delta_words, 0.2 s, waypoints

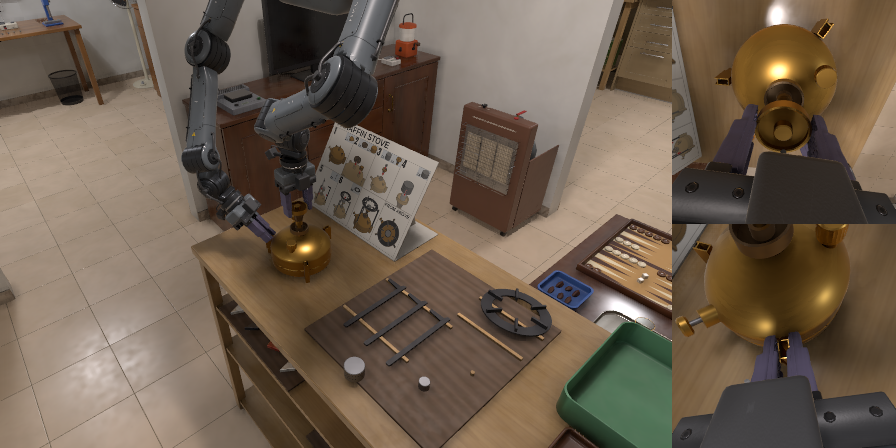R -211 789 1034, 67 71 -22, -31 0 -95, 12. L -117 675 1003, 0 100 0, -81 0 -58, 52. Base. Camera 854, -1 59 81, 100 2 0

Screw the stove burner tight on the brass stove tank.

R right 0 tipaway 0 close 12 L left 1 cw 26 close 10
